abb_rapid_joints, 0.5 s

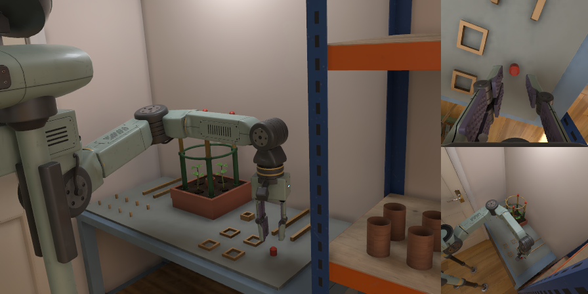R joints -8 100 88 108 80 89 72, 551 -348 73, 0 1 -100, 13 -99 -1, 32. Torso joints 618. Base. Camera -314 -734 543, 83 50 -25, 49 -87 -7
MoveAbsJ [-7.5,100.2,88.2,107.8,79.5,88.8,72.0], vmax, fine, tool0;
g_MoveTo 31.8;
Set_torso [618.2];
Set_base [0.0,0.0,0.0];

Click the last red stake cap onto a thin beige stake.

MoveAbsJ [-7.5,99.1,89.7,108.1,81.0,87.6,71.9], vmax, fine, tool0;
Set_base [-0.1,0.0,0.0];
